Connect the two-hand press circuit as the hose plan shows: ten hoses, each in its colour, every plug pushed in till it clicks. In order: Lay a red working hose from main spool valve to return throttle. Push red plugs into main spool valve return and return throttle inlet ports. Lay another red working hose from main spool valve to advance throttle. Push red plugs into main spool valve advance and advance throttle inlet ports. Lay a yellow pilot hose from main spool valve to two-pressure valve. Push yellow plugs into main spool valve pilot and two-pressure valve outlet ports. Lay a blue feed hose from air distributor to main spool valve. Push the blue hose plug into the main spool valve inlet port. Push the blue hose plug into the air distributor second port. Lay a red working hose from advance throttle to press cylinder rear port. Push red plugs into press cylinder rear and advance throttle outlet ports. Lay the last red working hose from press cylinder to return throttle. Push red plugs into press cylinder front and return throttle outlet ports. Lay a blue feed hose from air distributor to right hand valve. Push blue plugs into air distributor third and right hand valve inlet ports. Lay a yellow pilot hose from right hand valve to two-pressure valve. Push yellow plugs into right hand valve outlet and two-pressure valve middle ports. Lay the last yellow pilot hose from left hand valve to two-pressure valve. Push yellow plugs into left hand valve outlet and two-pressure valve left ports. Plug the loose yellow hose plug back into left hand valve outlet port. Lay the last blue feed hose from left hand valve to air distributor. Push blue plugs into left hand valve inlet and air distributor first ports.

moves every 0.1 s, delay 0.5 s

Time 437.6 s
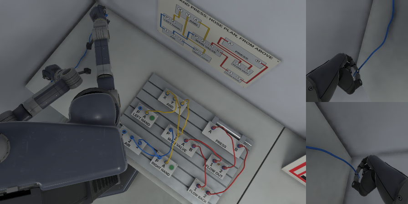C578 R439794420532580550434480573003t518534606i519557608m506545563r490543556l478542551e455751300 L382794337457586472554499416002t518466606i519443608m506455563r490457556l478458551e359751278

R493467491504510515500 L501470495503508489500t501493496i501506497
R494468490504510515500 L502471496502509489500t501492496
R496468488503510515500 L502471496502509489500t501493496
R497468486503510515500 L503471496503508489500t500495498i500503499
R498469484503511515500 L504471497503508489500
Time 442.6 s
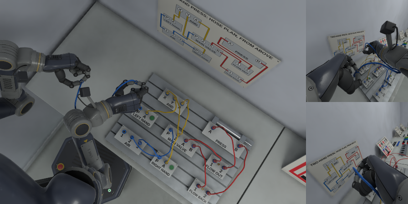C578 R489710305535550579593481470003t517534607i518557608m507545563r490543556l478542551e446754227 L444710307543577453414519452002t518466606i518443608m506455564r490457557l478459551e371746303

B490511446
B492510453
B493508461
B494506469
B495505478
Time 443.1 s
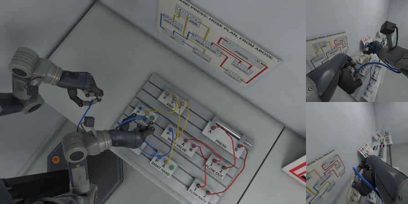C578 R494710276555550567582481447003t517534607i518557608m507545563r490543556l478542551e432754212 L451710290529577444405519477002t518466606i518443608m506455564r490457557l478459551e380746304

B497503486
Lt501496498i501504498
hold
hold
R492505503 L508504507499500501500 B500500500
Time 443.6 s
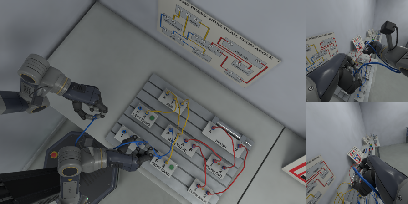C578 R494710260564550558574481436003t517534607i518557608m507545563r490543556l478542551e424754206 L454710280521577440402519490002t518466606i518443608m506455564r490457557l478459551e385746304

R484510508500501501500 L516509516498501502500
R479514512500501502500 L522512523497501502500
R477518514500501503500 L527515528496500502500t500495498
R474521516500501503500 L531517530496500502500t501494497i501505497m500500499r500500499
R472523518500501502500t501506497i501494497 L533518532496501502500t501493497i501506497
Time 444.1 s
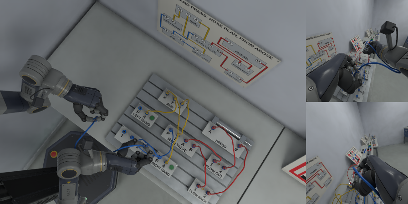C578 R493711260564550558573481435003t517534607i518557608m507545563r490543556l478542551e423754204 L455711280520577439402518491002t518466606i519443608m506455564r490457557l478459551e386746304

R473526517500501502500 L533517532496501502500t501492496i501507496l500499500
R476529515500501503500t501507497l501500500 L532518532497500502500t501491496i501508496
R479533513499501504500t501508496i502493496 L532520532497500502500t501490495
R482535512499501503500t501509496i502492496 L531524530496500502500
R486537510500501503500t501510495i502491495m500500499 L527531524497500502500i502508495
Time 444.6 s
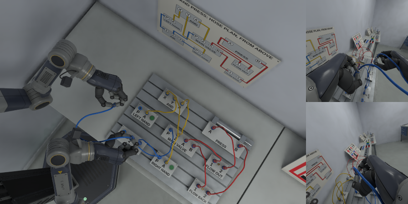C578 R479722268564553556573484433003t517534607i518557608m507545563r490543556l478542551e423754202 L471719296515573433401513492002t518466606i519443608m506455563r490457556l478459551e389743308

R490539507500501503500t500507497i500493497l500500499 L521539516497500502500
R494541504500501503500i500493496 L512544506497500502500
R497541502500501503500 L504547497497500502500
R499541501500501503500t501508496 L497548490497500502500
R500541501500500503500i502492496 L492547486497500502500
